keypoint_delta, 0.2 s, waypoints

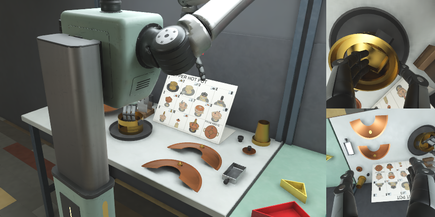R 106 366 1197, 0 100 0, -76 0 65, 126, tips 0 -75 145, 23 74 147, 0 74 147, -23 74 147. L -158 682 1431, 1 100 1, 21 -1 98, 61, tips 0 43 145, 23 -36 147, 0 -36 147, -23 -36 147. Base. Camera 748, 0 40 92, 100 -1 0

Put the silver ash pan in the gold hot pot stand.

R500500500500500500500500500 L495501486501501493503500502t500495500i500500500m500500500r500500500
